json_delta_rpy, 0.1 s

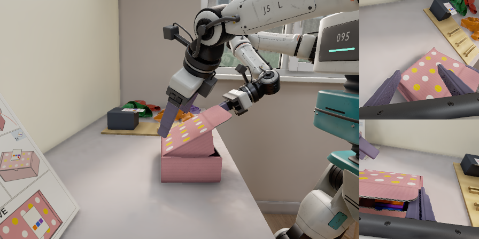R 505 -103 106, 86 4 -50, 4 -100 -2, 2. L 577 60 148, 25 -59 -77, -50 -76 42, 96. Camera 584 652 277, -3 -98 -21, -100 3 3

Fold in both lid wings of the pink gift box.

{"right": {"grip": 0.00}, "left": {"position": {"x": 8.5, "y": -18.4, "z": -7.0}, "rotation": {"roll": -1.1, "pitch": 1.9, "yaw": -2.7}}}
